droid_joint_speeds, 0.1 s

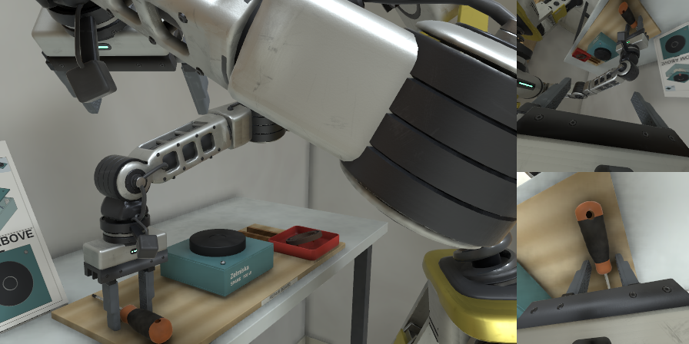R joints 84 -20 -111 38 -78 74 -89, 491 116 25, 0 0 -100, 57 82 0, 44. L joints 86 72 -59 96 137 -90 -54, 401 251 348, 0 -78 -62, 100 1 0, 110. Torso joints 410. Base. Camera 220 721 368, 13 -97 -19, -99 -13 0

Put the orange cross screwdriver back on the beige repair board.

[0.12, 0.05, 0.05, 0.14, 0.03, 0.06, 0.06, 0.60, 0.00, 0.00, 0.00, 0.01, 0.00, 0.00, 0.00, 0.00, 0.000, 0.000, 0.000, 0.00]
